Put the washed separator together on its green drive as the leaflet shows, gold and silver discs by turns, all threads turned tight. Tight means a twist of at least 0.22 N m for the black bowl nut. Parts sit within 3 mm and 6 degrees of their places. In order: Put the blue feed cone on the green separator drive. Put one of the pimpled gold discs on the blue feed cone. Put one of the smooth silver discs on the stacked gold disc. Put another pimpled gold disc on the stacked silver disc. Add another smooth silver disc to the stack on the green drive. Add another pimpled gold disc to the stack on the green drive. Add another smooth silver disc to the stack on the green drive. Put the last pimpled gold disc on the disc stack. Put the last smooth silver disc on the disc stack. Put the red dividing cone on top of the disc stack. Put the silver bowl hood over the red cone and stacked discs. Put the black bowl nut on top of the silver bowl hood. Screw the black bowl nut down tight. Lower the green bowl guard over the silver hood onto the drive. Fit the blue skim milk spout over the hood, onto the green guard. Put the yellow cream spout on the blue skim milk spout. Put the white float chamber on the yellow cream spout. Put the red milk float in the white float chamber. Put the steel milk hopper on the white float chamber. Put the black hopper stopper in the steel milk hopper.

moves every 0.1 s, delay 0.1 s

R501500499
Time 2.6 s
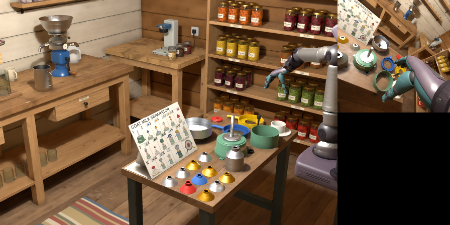C523 R643690794500600500425500566096t515488623i521606624m504606625r487607622l472604602e680616694

Rm500498500
Ri498500500m500481499r500489501l500498501
R501499500i496500500m500456485r500458494l502476507
Ri495500500m502445462r502437467l506446496
Rm502460457r503451448l507440468
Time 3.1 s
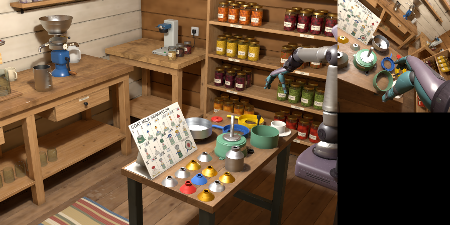C523 R643690794500600500425500566091t515488623i519605624m504583622r487589622l472597606e680616694

Ri498500500m502484470l505463455
Rm501496487l501490465
Rm500499494l500500486
Rt500501500i500499500m500500496r500500495l500501494
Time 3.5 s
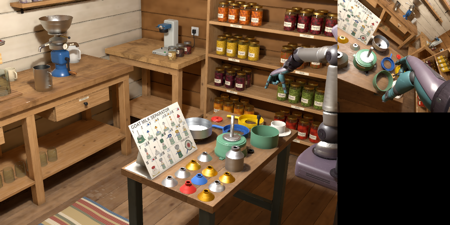C523 R643689794500600500425500566072t515488623i515605624m506544579r490540571l479538566e680616694

R494504496t500512501i500489501m500500497
R485511489499500501500t500515501i500487501
R472521480498501502500t500513499i500485495
R462530472497502503500t500511493i500486487
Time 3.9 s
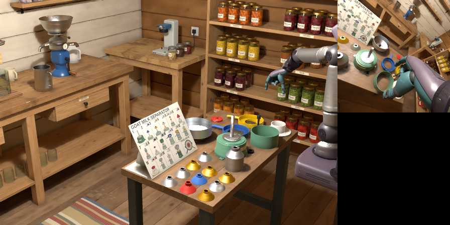C523 R641691793500600500425500566056t515498624i515595625m506543575r490540566l479539560e680616694

R454536467496502504500t501513484i501487483
R451539465495502504500t501510485i501490489
R449540465495502505500t500508489i500497495
R449540465495502505500t500504496i500498499
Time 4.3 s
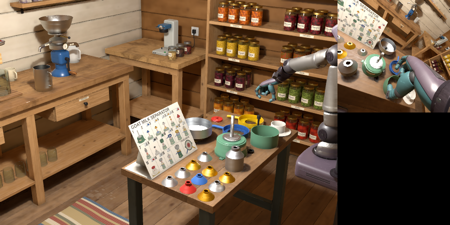C523 R625703782496600495427500568030t516515611i516577609m506543574r490540566l479539560e680616694

R450539465495503506500t500503499
R451538465494503506500t500502499i500497499m500500499r500500499
R451539465494503506500t500505499i501495499m500500497r500500498l500500498
R450539465494503506500t500501500i500500501m500501500r500501500l501500500
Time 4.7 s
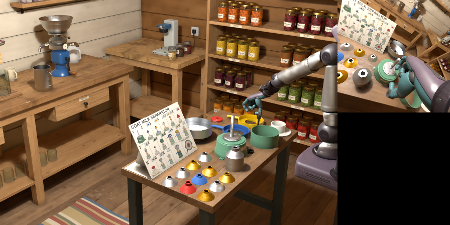C523 R606718769489599488429500570025t516519606i516574607m506543574r490540566l479539560e675616699

R450539464494503507500t500499501i500502501m500500501r500500501
R450539465495503507500l500500501
R453538466495503506500
R457535469495503506500t500499500
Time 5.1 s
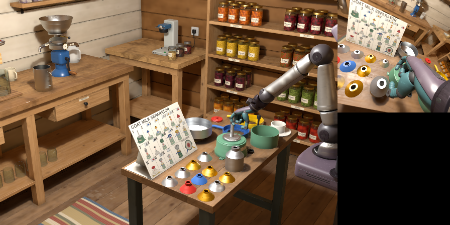C523 R587732756481596482432500573024t516520607i517574608m506544574r490540566l479539560e667620710

R458531471495502506500e491532565
R456531470495502507500
R452534467495502507500
R450537465495503507500
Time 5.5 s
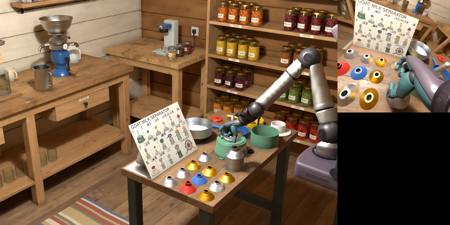C523 R571745745474594476434501575025t516519607i517575608m506544574r490540566l479539560e662631732

R449538464495503506500
R450539464496503506500
R451539464496502505500e451558519
R457538469497502505500
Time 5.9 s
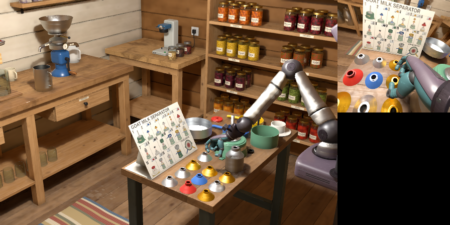C523 R552759732466590471436501577025t516519607i517575608m506544574r490540566l479539560e646650747

R465535474498501504500
R479530484499501503500
R490524492
R498514498
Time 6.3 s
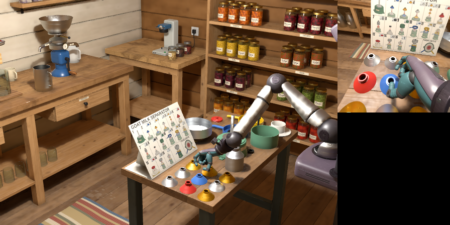C523 R538772722462587469438500578025t516519607i517575608m506544574r490540566l479539560e632668750

R501506500
hold
hold
hold
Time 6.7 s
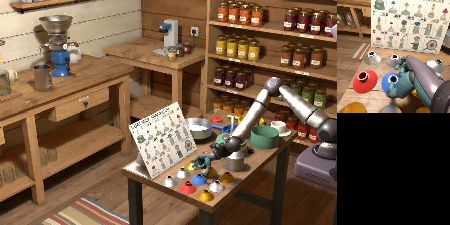C523 R537776721461587469438500578025t516519607i517575608m506544574r490540566l479539560e630672751

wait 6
R501498500
R502498500
hold
hold
hold
R502504500
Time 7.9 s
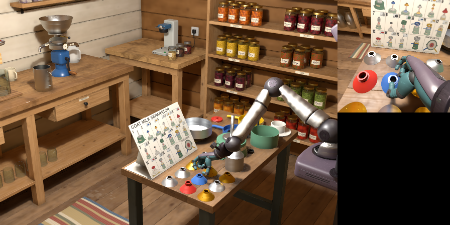C523 R537776721461587469438500578025t516519607i517575608m506544574r490540566l479539560e631671751

R502509500
R502512500
R502510499
R502506499
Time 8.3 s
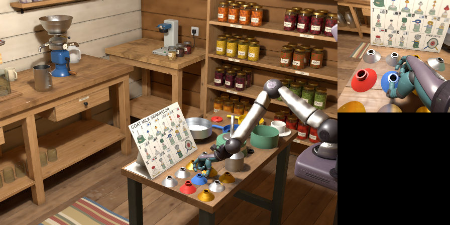C523 R538779721461587469438500578025t516519607i517575608m506544574r490540566l479539560e630674751

hold
hold
hold
Rt501505500i501494500
R501500500t501512500i501488500
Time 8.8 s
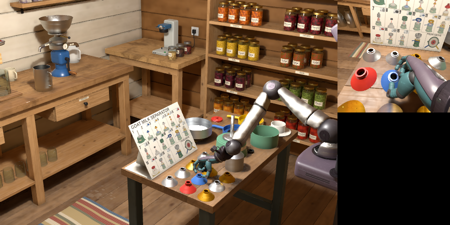C523 R538781721461587469438500578023t516520607i517573608m506544574r490540566l479539560e630675752

Ri501488500
Rt500508500i500495500
Rt500499498i501497498
Rt500501497i501493496m500500498r500500498l500500498
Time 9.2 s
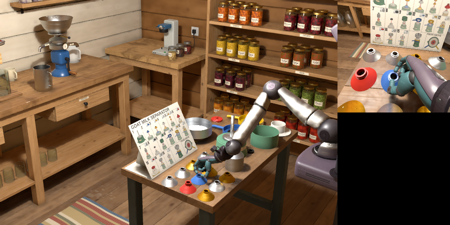C523 R538780721461587469438500578013t517527608i517567609m506543574r490540566l479539560e630675752

Rt500505496i502489495m500500497r500500497l501500497
R501497500t501508497m500500497r500500497
R501485501499501501500t501511496i502488495m500500497r500500497l501501497
R504471503499503501500m500500497r500500497
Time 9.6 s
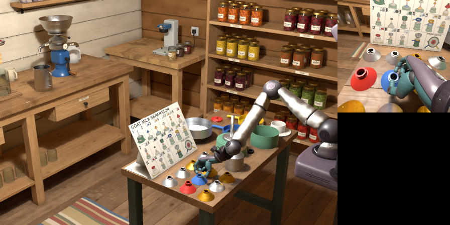C523 R538780721461587469438500578014t517526607i518565608m506544571r490540563l479539557e630675752

R516458515500507500500i502487494m500500497r500500497l500500498e522463498
R529453528500511500500m500500497r500500497l500500498
R540453540500515500500t500508496i502490496m500500497l500500498
R544455544500517500500t500509496m500500497r500501497l500501498
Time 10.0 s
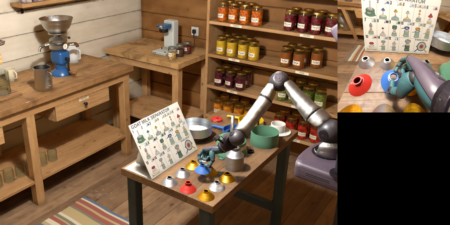C523 R544766728458586473446500584014t517526608i517565608m506544567r491540560l479540554e637664751

R546457545500519500500t500510495i502488495m500500497l500501498
R546458545500520500500t501511495i502487494m500501498e544456485
R546458545500521500500m500501498r499501499l500501499e543458480
R546458545500522500500l500501499e541460475
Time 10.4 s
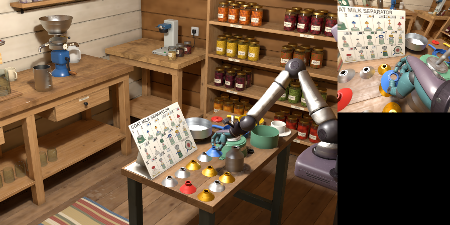C523 R560750745452586484468500595014t517526608i517565609m506544564r491541557l479541552e653647748

R546458545500522499500r499501499e539462469
R545458545500522499500
R545458545500521500500
R544458545500519500500r500502499
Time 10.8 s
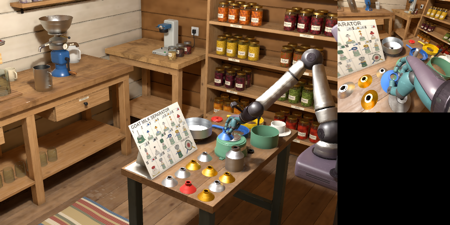C523 R576735762450587497495500600014t517526608i517565609m506545563r490542556l478542551e668632738

R543460543500517500500
R540463540500515500500
R532475532500511500500
R523487522500507500500t500509495i502489494
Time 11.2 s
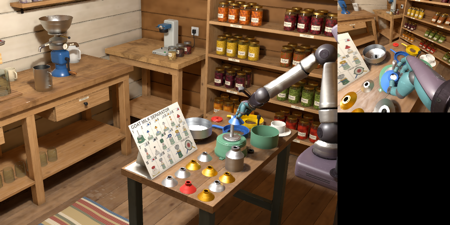C523 R591721778450586508516500599014t517526608i517565609m506545563r490543556l478542551e679623724

R513496512t500506496i501492496
Rt500504497i501493497
hold
hold
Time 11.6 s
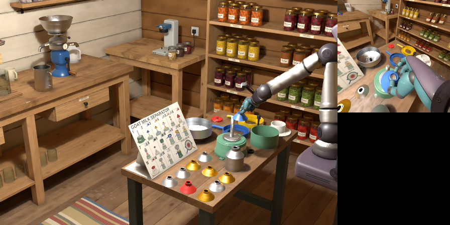C523 R596720782451586510520500598014t517526607i517565609m506545563r490543556l478542551e681622721

hold
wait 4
R496500512e500506515
R490501524
R485502536
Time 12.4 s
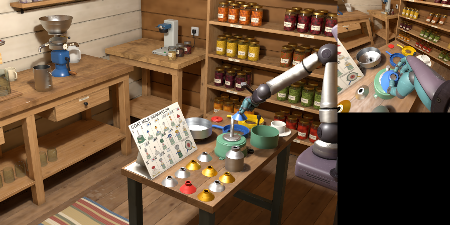C523 R595720784451586510520500598014t517526607i517565609m506545563r490543556l478542551e681622722

R484502539
R487506530
R492511518t500505497i502492496
R497515507t500506497i502491496
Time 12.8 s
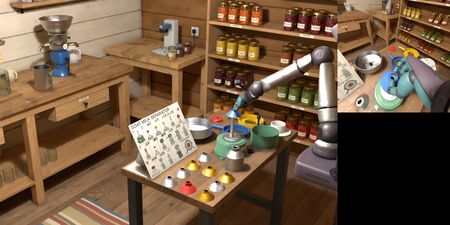C523 R589722797451587509520501598014t517526607i517565609m506545563r490543556l478542551e679628734

R500517502
R501516499
R501515499
R501514499
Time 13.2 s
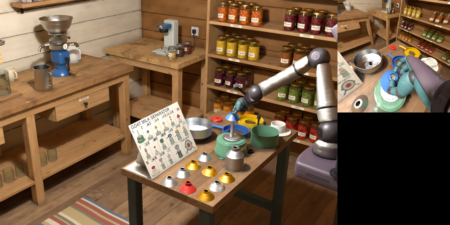C523 R589728798451586510520500598014t517526607i518565609m506545563r490543556l478542551e676631738

R501515499
R501525500
R501536500e491520523
R501546499e489527529
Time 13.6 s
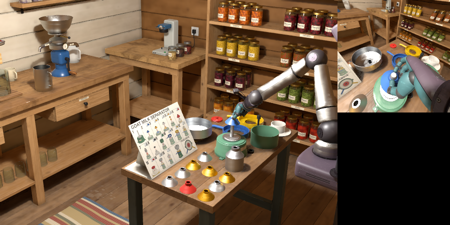C523 R589735798451586510520500598014t517526607i518565609m506545563r490543556l478542551e674634741

R501548499e489530530
R501542499e490528525
R501532499e492523519
R501518499e496514511
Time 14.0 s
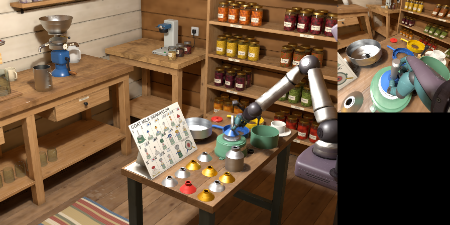C523 R588752798451586510520500598014t517526607i518565609m506545563r490543556l478542551e671644751

hold
hold
hold
Rt500503499i500495498
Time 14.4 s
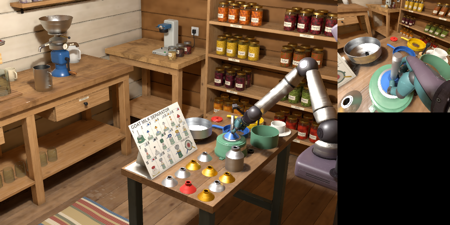C523 R589755798451586510520500598014t517526607i518565609m506545563r490543556l478542551e670647754

R501498500t500499500i500499500
Rt500498500i500502500
R503497499t499495500i500505500
R513495497t499492500i499511499m500499503r500499502l500499501
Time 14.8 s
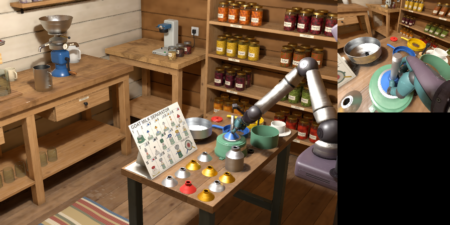C523 R589755798451586510520500598016t517525607i518566609m506545563r490543556l478542551e670647754

R526492493t500495499i499508499m500499506r500496503l501497503
R543486487500496500500t500498499m500500506r500499505l500499504
R550481479500492500500m500500506r500499504l500499503
R533482462500487500500m500500506r500501505l500501504e535474475
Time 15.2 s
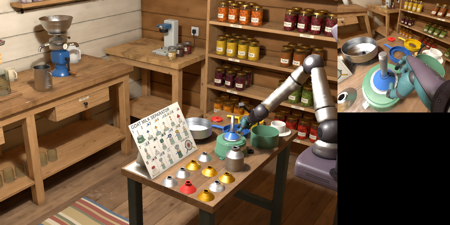C523 R599751795450586509518500598026t516519607i517575608m506544569r490541560l478540554e676642751

R506486446500483500500r500499505l501499504e520482480
R481492438500479500500l501499504e504490488
R468495437500477500500r500500502e494495494
R463496438500476500500r500500501e489498498
